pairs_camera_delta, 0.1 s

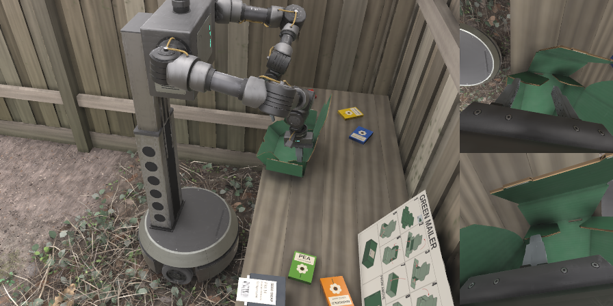R 286 22 1622, 14 79 60, -95 -7 32, 0. L 233 -158 1803, 26 79 56, 92 -2 -40, 64. Base. Camera 1948, 1 -76 -65

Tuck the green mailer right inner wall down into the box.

R: position x=-2 y=+6 z=+5 rotation rx=+0.3 ry=-0.5 rz=+0.6 | L: position x=+26 y=+9 z=-7 rotation rx=+0.0 ry=+0.1 rz=+0.0 | base forward=+0 left=+0 turn_left=+0.0
